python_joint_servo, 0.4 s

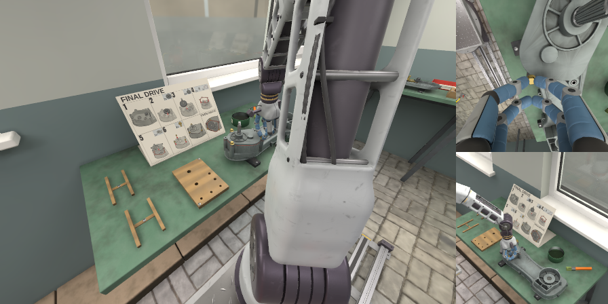R joints 44 14 117 -7 46 -28, 631 -338 124, -1 -10 -99, 98 -20 1, 6, tips 18 -11 146, 18 11 146, -18 6 144, -18 -7 144. Torso joints 328. Base. Head -39 40. Camera 303 136 490, 59 -48 -64, -63 -77 0
arm.servo_j([0.761, 0.247, 2.039, -0.118, 0.799, -0.482])
arm.gripper.move(0.006)
arm.move_thumb(0.018, -0.011, 0.146)
arm.move_index(0.018, 0.011, 0.146)
arm.move_middle(-0.018, 0.006, 0.144)
arm.move_ring(-0.018, -0.007, 0.144)
torso.move(0.328)
base.move(0.000, 0.000, 0.000)
head.move(-0.685, 0.699)

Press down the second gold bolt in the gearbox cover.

arm.servo_j([0.759, 0.252, 2.036, -0.132, 0.823, -0.195])
arm.gripper.move(0.000)
arm.move_thumb(0.018, -0.005, 0.143)
arm.move_index(0.018, 0.001, 0.142)
arm.move_middle(-0.018, 0.001, 0.142)
arm.move_ring(-0.018, -0.002, 0.142)
